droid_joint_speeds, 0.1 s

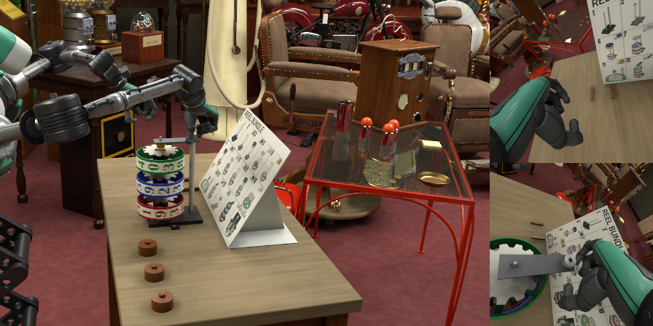R joints 126 40 -106 73 125 -64 -26, 616 -147 237, -1 0 -100, 57 82 0, 23, tips 16 21 106, 16 75 108, 7 43 74, -10 40 66, -22 39 59. L joints 123 50 -93 120 72 -90 98, 502 128 211, 8 -15 -99, -90 -43 0, 18, tips 17 -23 107, 17 -70 108, 6 -43 74, -10 -41 66, -21 -39 59. Torso joints 207. Base. Camera 308 -1595 736, 28 89 -35, 96 -28 5

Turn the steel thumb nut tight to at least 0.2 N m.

[0.05, 0.20, 0.00, 0.24, -0.05, 0.00, 0.05, 0.77, 0.000, 0.000, 0.000, -0.002, -0.012, -0.005, 0.000, 0.000, 0.000, 0.000, 0.000, 0.000, 0.000, 0.000, 0.000, 0.00, 0.00, 0.00, 0.01, 0.00, 0.00, 0.00, 0.80, 0.000, 0.000, 0.000, 0.000, 0.000, 0.000, 0.000, 0.000, 0.000, 0.000, 0.000, 0.000, 0.000, 0.000, 0.000, 0.000, 0.000, 0.000, 0.00]
